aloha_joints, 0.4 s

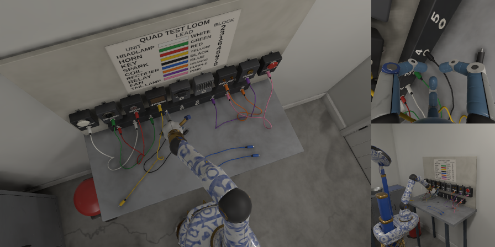R joints 6 23 23 108 -63 18 -113, 650 91 95, 67 0 -74, -74 -1 -67, 27, tips 0 -21 133, 18 11 133, -19 11 133. Torso joints 477. Base. Camera 258 134 1225, 30 -10 -95, -31 -95 0
[0.112, 0.399, 0.396, 1.879, -1.108, 0.314, -1.979, 0.19, 0.000, -0.021, 0.133, 0.018, 0.011, 0.133, -0.019, 0.011, 0.133, 0.477, 0.000, 0.000, 0.000]

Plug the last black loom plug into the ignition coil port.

[0.117, 0.378, 0.400, 1.902, -1.100, 0.312, -1.980, 0.19, 0.000, -0.022, 0.133, 0.019, 0.011, 0.133, -0.018, 0.011, 0.133, 0.477, 0.000, 0.000, 0.000]
